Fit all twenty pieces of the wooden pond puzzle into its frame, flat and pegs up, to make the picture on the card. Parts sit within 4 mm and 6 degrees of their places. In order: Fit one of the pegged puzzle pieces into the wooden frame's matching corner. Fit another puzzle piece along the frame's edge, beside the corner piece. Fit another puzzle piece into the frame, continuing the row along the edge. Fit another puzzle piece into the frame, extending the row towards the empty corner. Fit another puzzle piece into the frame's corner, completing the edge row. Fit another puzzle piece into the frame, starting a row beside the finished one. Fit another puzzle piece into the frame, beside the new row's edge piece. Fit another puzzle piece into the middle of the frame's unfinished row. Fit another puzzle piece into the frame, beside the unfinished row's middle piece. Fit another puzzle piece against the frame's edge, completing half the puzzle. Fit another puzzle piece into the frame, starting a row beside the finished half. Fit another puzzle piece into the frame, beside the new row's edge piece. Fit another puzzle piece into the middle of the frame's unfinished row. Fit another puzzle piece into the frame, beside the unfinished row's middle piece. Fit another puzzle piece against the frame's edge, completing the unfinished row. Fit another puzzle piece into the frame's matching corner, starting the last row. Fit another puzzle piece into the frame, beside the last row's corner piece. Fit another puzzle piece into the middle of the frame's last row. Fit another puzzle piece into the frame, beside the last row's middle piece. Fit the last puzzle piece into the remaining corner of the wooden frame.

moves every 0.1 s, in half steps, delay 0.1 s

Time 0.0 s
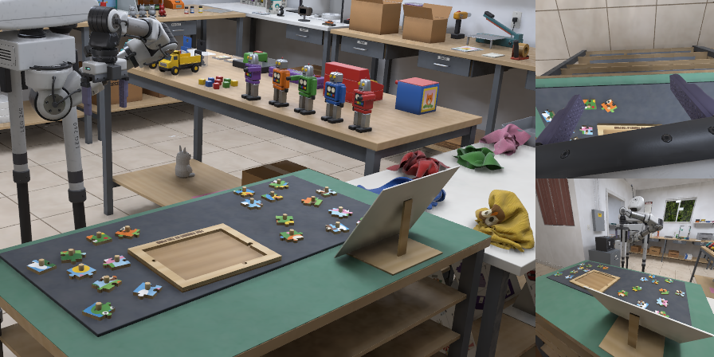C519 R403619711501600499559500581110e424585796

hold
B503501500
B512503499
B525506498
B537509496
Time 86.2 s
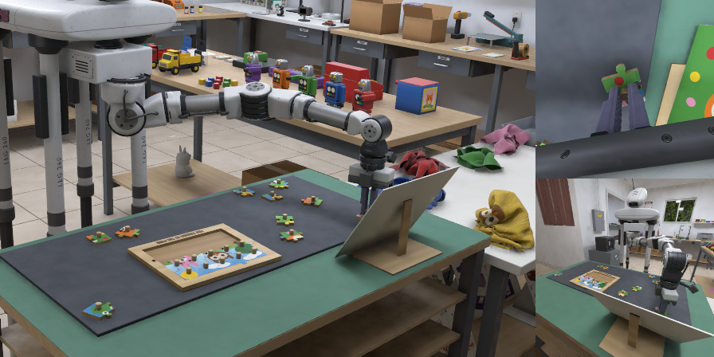C519 R578675697501600499585498447010e500614745

R419484454500576500500
R402492446500582500500
R392492440500584500500
R388494436500584500500
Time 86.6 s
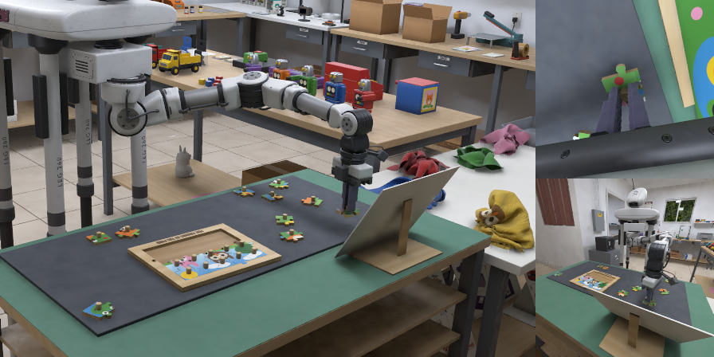C519 R559671686502600500540499408010e497607754

R386494434500584500500
R386496434501584501500
R388496436501584501500
R388498436499584501500
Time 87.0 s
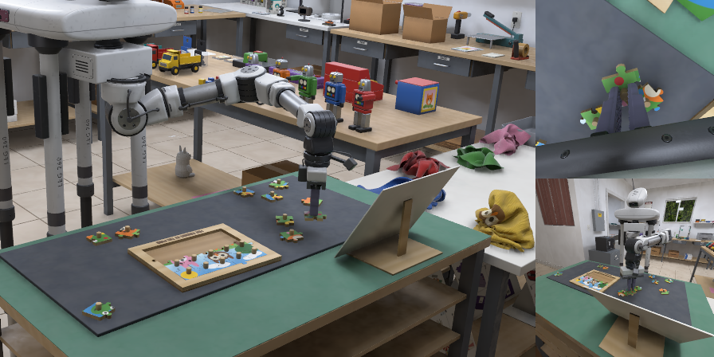C519 R538670674502600500486500401010e496605755

R388498436499582501500
R386500437501582501500
R386500434501584501500e510512452
R388502436500584500500
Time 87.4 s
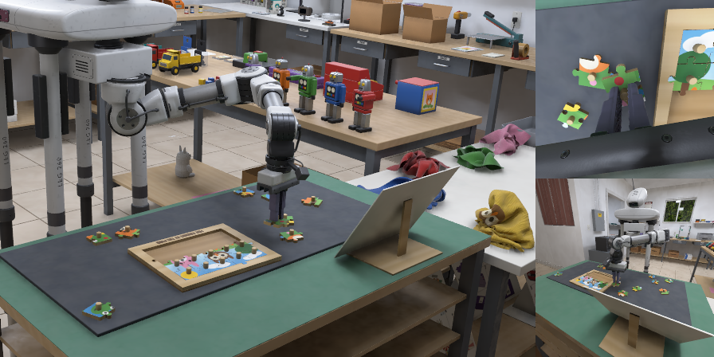C519 R514669660502600499432501427010e497604749

R389504437500582500500
R389504437500582500500
R388504436500582500500
R388504436500584500500
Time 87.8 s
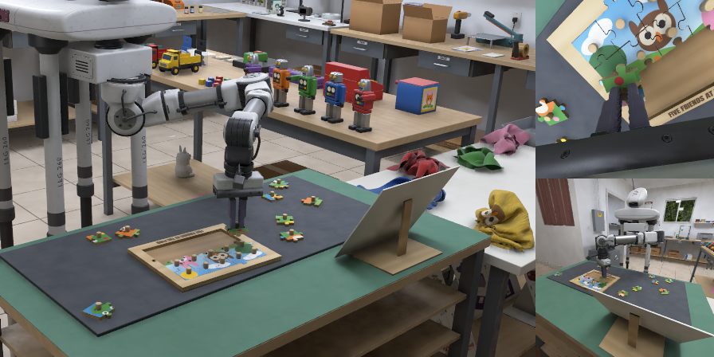C519 R487670644502600499401502488010e499607732

R391506435500584500500
R399506441500582500500
R411506449500580500500
R429504458500574503500
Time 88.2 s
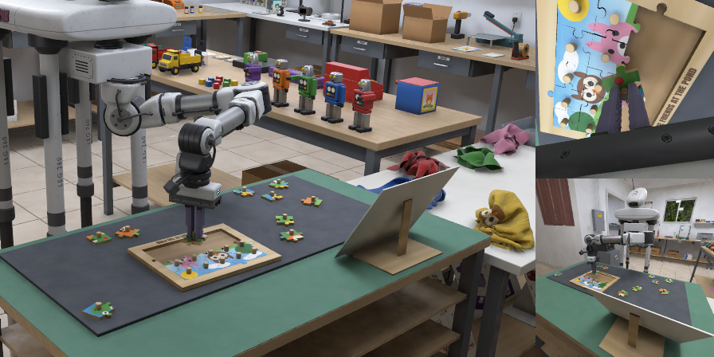C519 R467671632502600499409502541010e497608718

R448504470500564503500
R470510483500544500500
R484518491500524500500
R493528496500510500500
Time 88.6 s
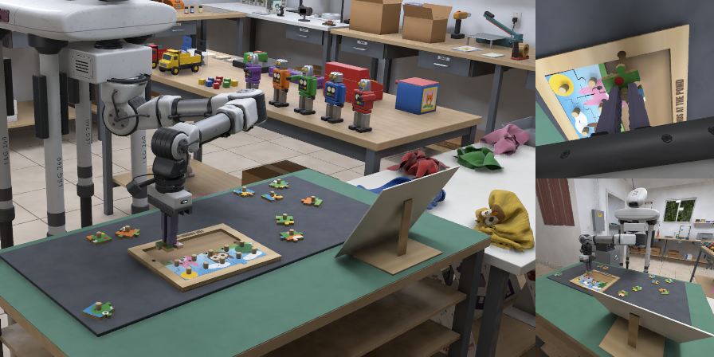C519 R455673626501600499437501578010e495611707

R499530499
R500520500
hold
hold
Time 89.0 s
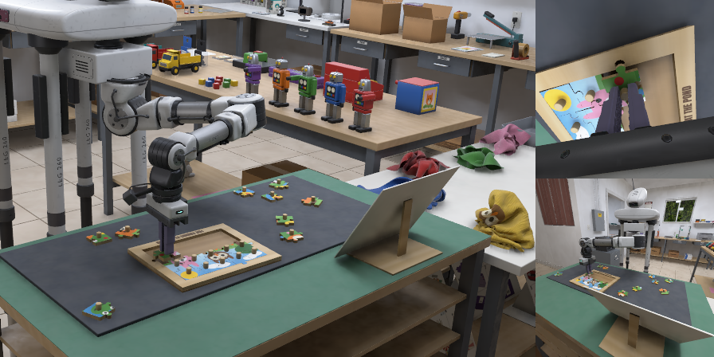C519 R454678625501600499441501580010e495614706

hold
R500500497500502500500
R497502494
hold
R499504499
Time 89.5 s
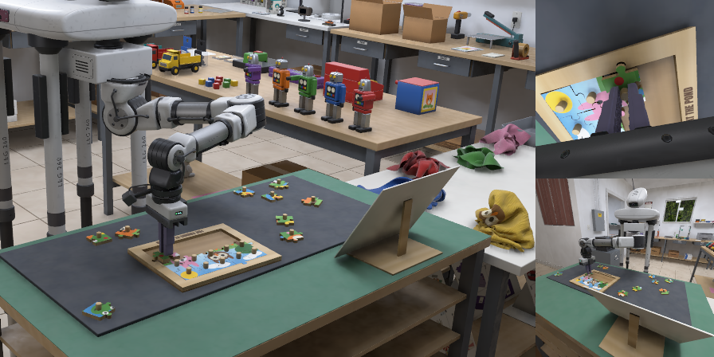C519 R453678624501600499441501581010e494614705

R500506500
R500508500
hold
R500502500
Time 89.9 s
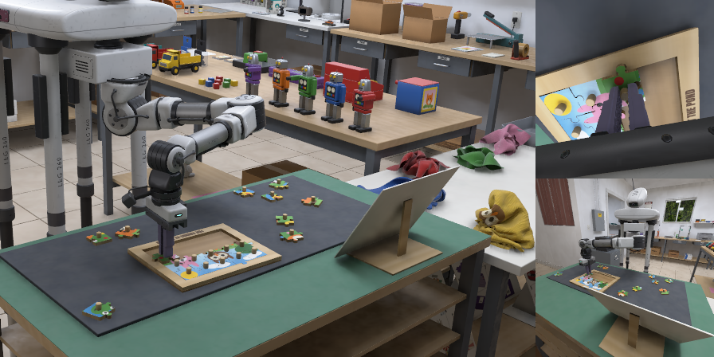C519 R454680624501600499441501581010e494614705

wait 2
R500506500
R500510500500500500511
R500508500
hold
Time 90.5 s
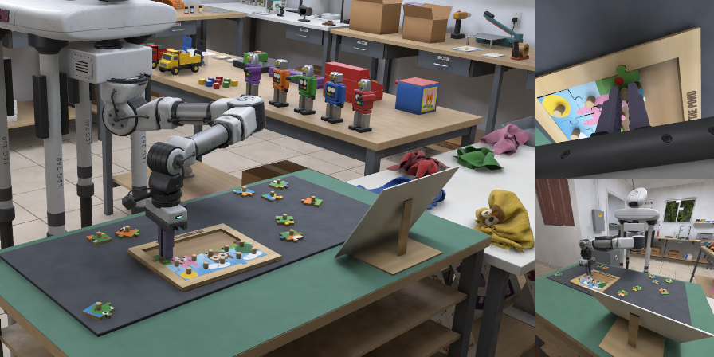C519 R454681624501600499441501581010e494615705

hold
hold
hold
R500496500500500500509
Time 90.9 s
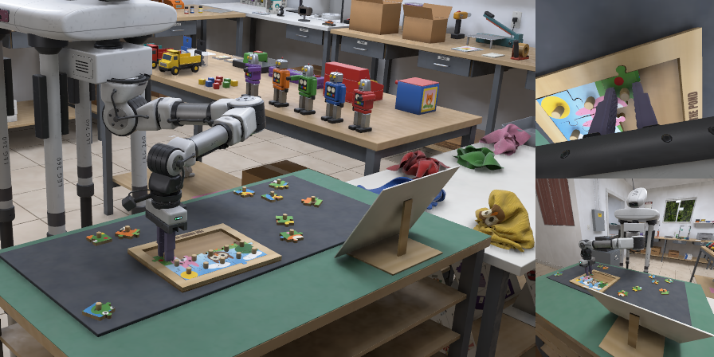C519 R454681624501600499441501581021e494615705

R500480500
R502464504
R508462518500502500500
R518468536500504500500
